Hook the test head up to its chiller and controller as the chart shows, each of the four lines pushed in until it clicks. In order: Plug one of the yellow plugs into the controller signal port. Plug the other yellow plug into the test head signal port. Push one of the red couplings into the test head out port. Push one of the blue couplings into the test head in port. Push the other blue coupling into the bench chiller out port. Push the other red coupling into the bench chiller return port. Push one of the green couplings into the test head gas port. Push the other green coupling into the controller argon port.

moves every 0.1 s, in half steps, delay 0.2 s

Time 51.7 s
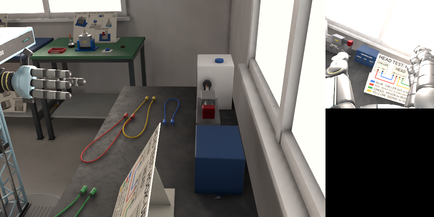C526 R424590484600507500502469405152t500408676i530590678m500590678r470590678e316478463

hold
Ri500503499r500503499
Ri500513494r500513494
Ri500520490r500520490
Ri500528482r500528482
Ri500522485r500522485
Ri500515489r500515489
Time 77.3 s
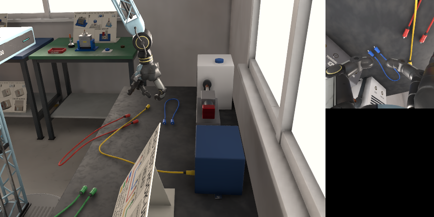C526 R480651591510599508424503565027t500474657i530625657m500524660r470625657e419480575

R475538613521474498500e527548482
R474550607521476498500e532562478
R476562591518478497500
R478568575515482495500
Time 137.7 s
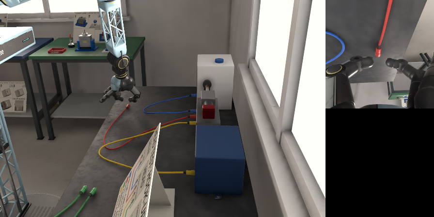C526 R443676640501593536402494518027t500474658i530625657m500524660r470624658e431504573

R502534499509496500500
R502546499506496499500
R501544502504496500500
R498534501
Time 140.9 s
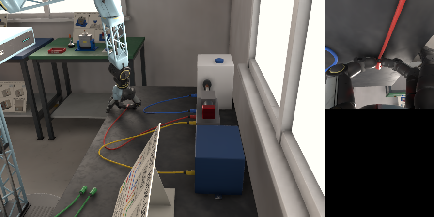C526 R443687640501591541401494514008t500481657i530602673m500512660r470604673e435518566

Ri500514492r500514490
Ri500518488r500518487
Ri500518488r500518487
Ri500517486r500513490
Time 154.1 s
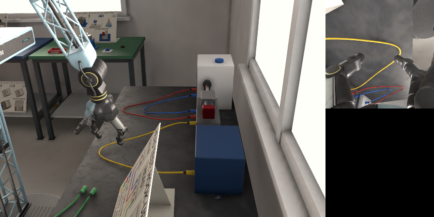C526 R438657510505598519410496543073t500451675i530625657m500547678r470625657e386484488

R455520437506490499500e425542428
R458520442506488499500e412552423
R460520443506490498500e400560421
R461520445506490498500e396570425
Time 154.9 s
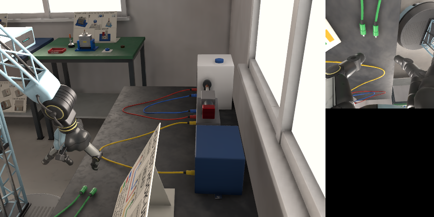C526 R419665483503596528403495525073t500451675i530625657m500547678r470625657e348506455

R477520466504494498500e401606467
R481522476e421596478
R488524483502498499500e447574488
R495518493e476542495
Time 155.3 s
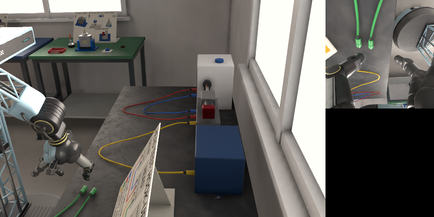C526 R413669475501595532402495520073t500451675i530625657m500547678r470625657e326527445

Re493514499
R500500500
hold
hold
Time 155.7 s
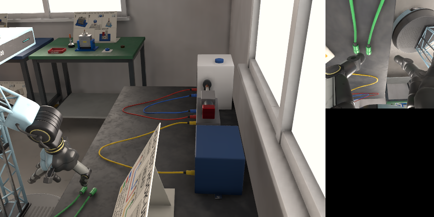C526 R412673472501594533402495519073t500451675i530625657m500547678r470625657e318538443

hold
hold
R501500502
hold
hold
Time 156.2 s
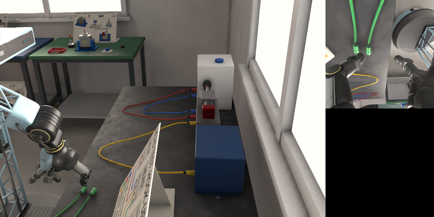C526 R412673473501594533402495519073t500451675i530625657m500547678r470625657e318538443

hold
R501512506502498499500e481540497
R500522511504498500500
R500536509504498500500
R502540504e468596503
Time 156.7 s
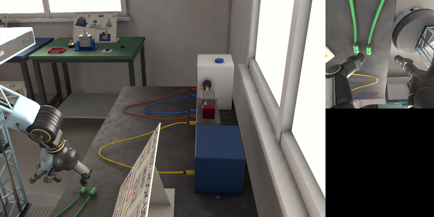C526 R412674473501594533402495518073t500451675i530625657m500547678r470625657e317540443

R512534502502500499500e465602504
R519522494e492574506
R535510491e513544505
R543504493e522542506
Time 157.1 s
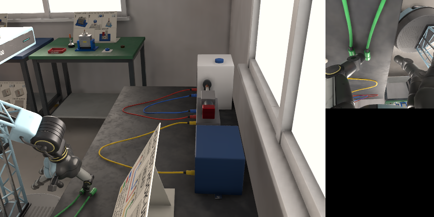C526 R413681475501593536402495517073t500451675i530625657m500547678r470625657e313557444

R544502490e525542507
R540502492t500499501e523542508
R514500498e502530506
R486500504e483508501
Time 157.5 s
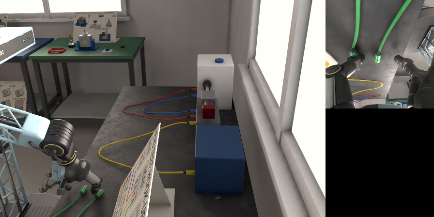C526 R421682472501593536402495517073t500451675i530625657m500547678r470625657e316566445

R476502504e482500499
R482502503e485502500
R491502504e494502501
hold
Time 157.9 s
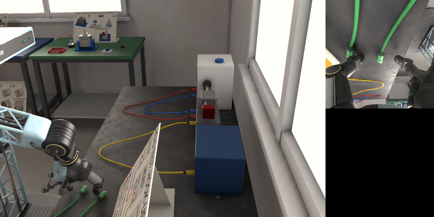C526 R421682472502593536402495517074t500450676i530625657m500547678r470625657e314569445

hold
hold
R498504501t500504497m500495495
R498506501t500505495m500494493
R498508501t500505495m500495493
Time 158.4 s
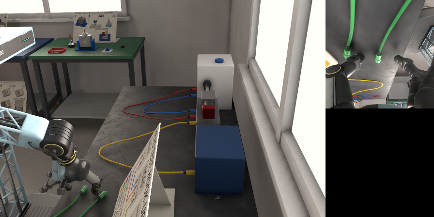C526 R420682473502593536402496517075t500449676i530625657m500547678r470625657e313570445

R500508500t500506493m500496493
R499508498t500506492m500496492
R497508499t500505493m500496493
R498508501t500504494m500496493
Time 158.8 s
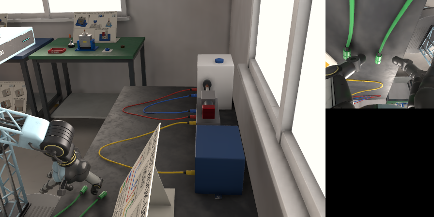C526 R420683473502593536402496517063t500454671i530625657m500540670r470625657e313570446

R501508502t500502496m500496496
R500510500t500502496m500496497
R500510500t500501496m500496499e501510502
R500510500t500502497m500495500e497516503
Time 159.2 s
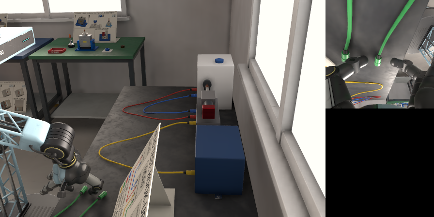C526 R420685473501593536402495517050t500461662i530625657m500534661r470625657e314571446

R501510502t500503499m500495500e498524505
R500510500t500504500m500495500e498524505
R500510500t500504501m500495500e493520505
R497510499t500503501m500495500e497516503
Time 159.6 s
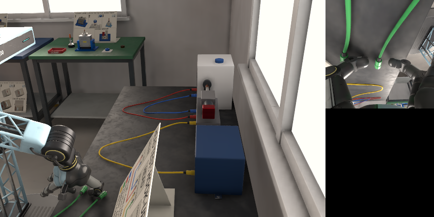C526 R420687473501593536402495517042t500464657i530625657m500529660r470625657e314574446

Rt500505501m500495500
Rm500495500
Rt500504501m500495500
Rt500504501m500495500
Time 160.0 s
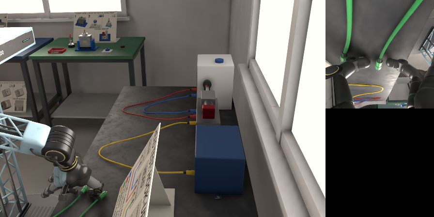C526 R420688473502594535402496517033t500467657i530625657m500524660r470625657e313577447

Rt500504501m500495500
Rm500495500
Rt500504501m500495500
Rt500504501m500495500
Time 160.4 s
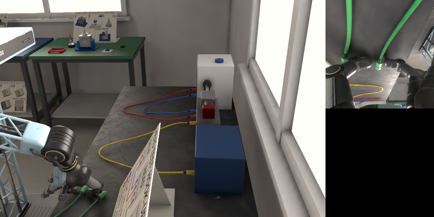C526 R420688473502594535402496517023t500471656i530625657m500518660r470625657e312577447

Rt500504501m500496500
Rt500504502m500496501
Rt500504502m500496501
Rt500501501m500498499
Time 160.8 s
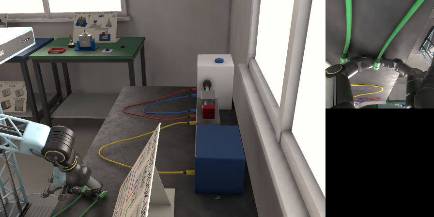C526 R420688472502594535402496517013t500475656i530625657m500512660r470625657e312577447

Rt500508497i500495504m500486491r500497502
Rt500515492i500493506m500476482r500494505
Rt500518490i500493506m500471478r500492506
Ri500492506m500473480r500492506
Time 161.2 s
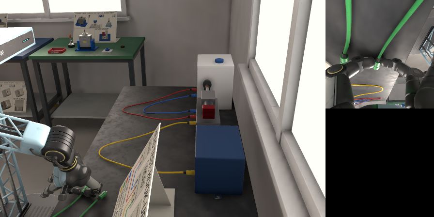C526 R420688472502594535402496517010t500478656i530624657m500511659r470624658e313577447

Ri500507494r500507494
hold
hold
hold
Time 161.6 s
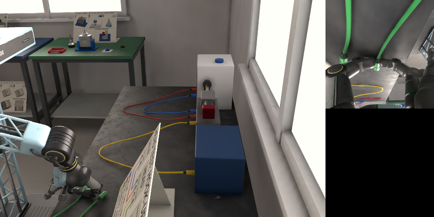C526 R420688473502594535402496517007t500479656i530617663m500509658r470617663e313577447

hold
hold
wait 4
R495486504499502503500
R493462505499504503500e489474494
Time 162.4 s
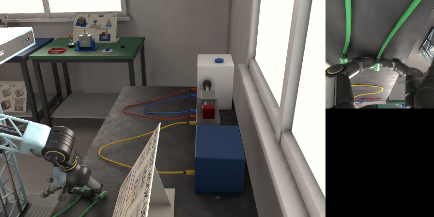C526 R420688473502594535402496517007t500479656i530626656m500509658r470626656e313577447

R499426507496506502500e483452490
R500398509496508502500e482438488
R506378513496510502500e484424487
R509372516498512501500e487426490
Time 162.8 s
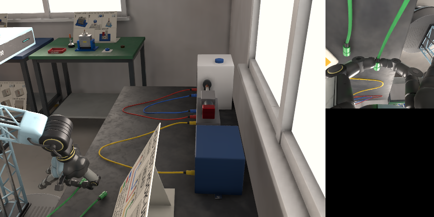C526 R419677474502594533402495521007t500479656i530626656m500509658r470626656e311571446

R514368518500512500500e492422492
R518370521500512500500e496428495
R521378524500514500500e501434497
R521390524503514501500
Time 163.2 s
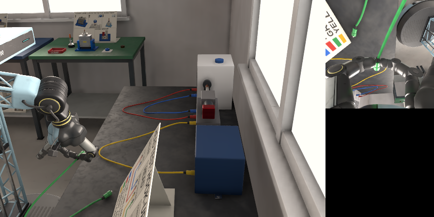C526 R422650477505595531405495530007t500479656i530626656m500509658r470626656e307555444

R520410522503514501500e509450500
R519426518502512499500e507464501
R514450513502508499500
R510468509502504499500
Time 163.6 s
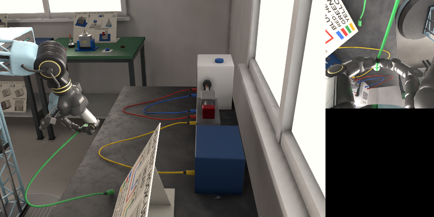C526 R426629481508595530408495540007t500479656i530626656m500509658r470626656e308541443

R504486505
hold
hold
hold
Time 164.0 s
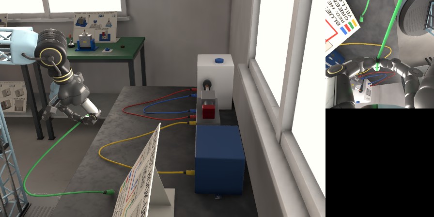C526 R428623483509595530409495542007t500479656i530626656m500509658r470626656e309537443

hold
hold
hold
hold
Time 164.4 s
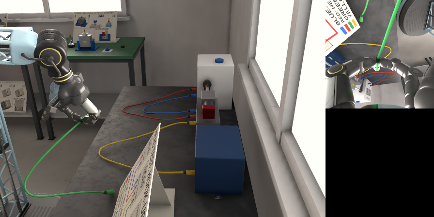C526 R427623483509595531409495542007t500479656i530626656m500509658r470626656e309537443

R501494506
R502486514
R503470532498500501500
R506456550e519470503
R512442573496502502500e530460504
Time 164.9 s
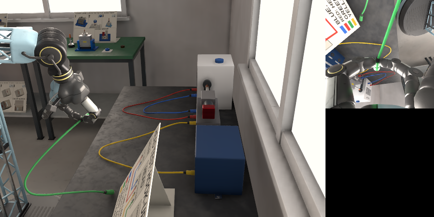C526 R428621484509595531409495542007t500479656i530626656m500509658r470626656e309536443

R520434592e544450507
R530432605499504503500e560446509
R539438610499508503500e573450512
R550450611500512500500e586454517
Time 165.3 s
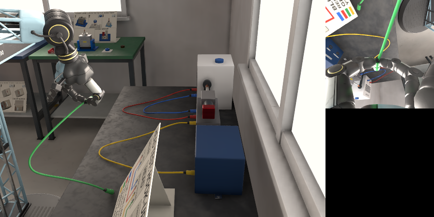C526 R430610498509596528410495543007t500479656i530626656m500509658r470626656e315528444

R558460610500516500500e595456522
R568470608500522500500e603460527
R578480604500528500500e611462535
R588492597500536500500e614462542
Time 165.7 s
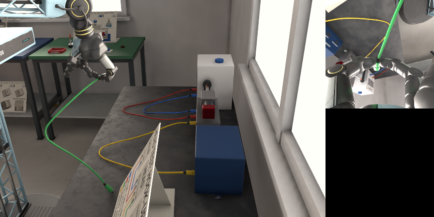C526 R440599521510596526414495551007t500479656i530626656m500509658r470626656e332517448

R594504590500544500500e615464550
R601520576499552498500e613472556
R604536564501558497500e610482559
R603558547501560497500e606498559
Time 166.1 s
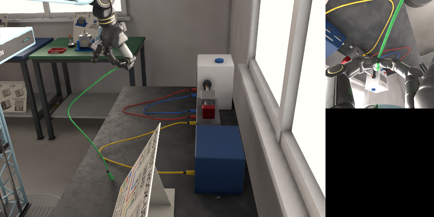C526 R458597542515596522430495571007t500479656i530626656m500509658r470626656e357508457

R598578534501558497500e598512556
R585596520503554497500e586532548
R574606509502548495500e572548536
R563614499503540497500e562564528
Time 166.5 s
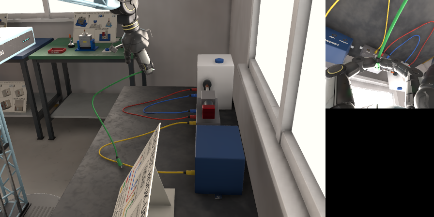C526 R479608553523596514466495594007t500479656i530626656m500509658r470626656e380508470

R558620497505534496500e553574523
R552624495507526497500e540588513
R549624496511520495500e532600508
R548624499517514495500e521608504
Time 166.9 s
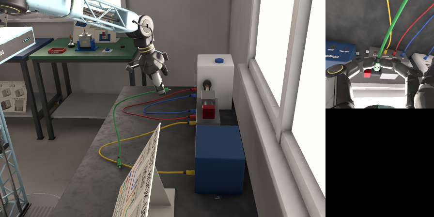C526 R494632554528596509496492600007t500479656i530626656m500509658r470626656e395520477

R548620501523510497500e510620498
R546608502526504495500e495626493
R542594501530500494500e486624493
R535576500528498494500e483612496
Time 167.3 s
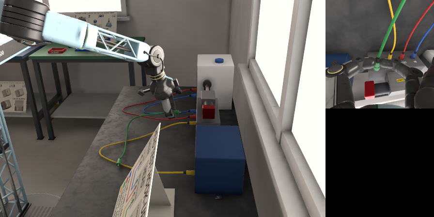C526 R504657555530594517507480598007t500479656i530626656m500509658r470626656e401543479

R529558501524498494500e482598499
R522536499517498495500e482572499
R511524500512498497500e484548498
R506510498e494524501
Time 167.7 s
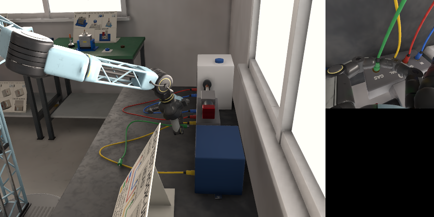C526 R512673557532588535506462592007t500479656i530626656m500509658r470626656e398566479

R501504497503500497500e494508496
R499500498501500497500
hold
hold
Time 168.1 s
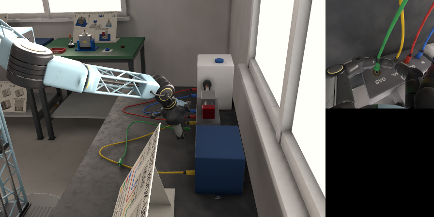C526 R514675557533586540504456590007t500479656i530626656m500509658r470626656e397572479

R503502501
R505502502
R508500503
R511500504500502500500
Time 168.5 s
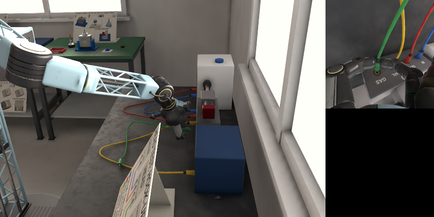C526 R514676557533585540504456590007t500479656i530626656m500509658r470626656e397572479

R510500502
R509502501
R511500500
R511500500
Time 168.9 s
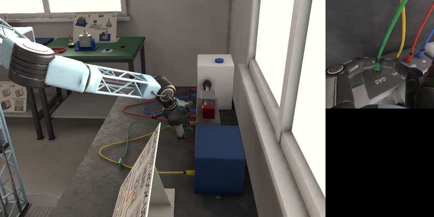C526 R516676558534585540505456590007t500479656i530626656m500509658r470626656e398572480

R511498500
R509498500
R511498500
R511498500
